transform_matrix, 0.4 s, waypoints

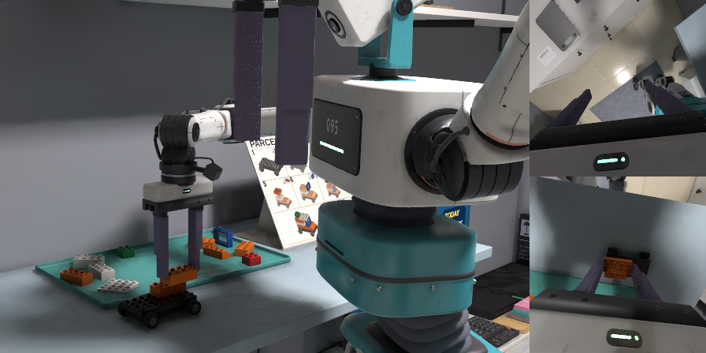R 344 -262 90, 0 0 -100, 87 49 0, 62. L 372 427 428, 0 0 -100, 0 -100 0, 128. Base. Camera 537 1010 507, -26 -95 -18, -96 27 2
right matrix: -0.487 0.874 -0.001 0.344 0.874 0.487 0.003 -0.262 0.003 0.000 -1.000 0.090; gripper: 0.062
left matrix: 1.000 0.002 0.001 0.372 0.002 -1.000 -0.001 0.427 0.001 0.001 -1.000 0.428; gripper: 0.128
base: 0.000 0.000 0.000

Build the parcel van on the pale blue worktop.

right matrix: -0.487 0.873 0.004 0.344 0.873 0.487 0.000 -0.264 -0.002 0.004 -1.000 0.063; gripper: 0.052
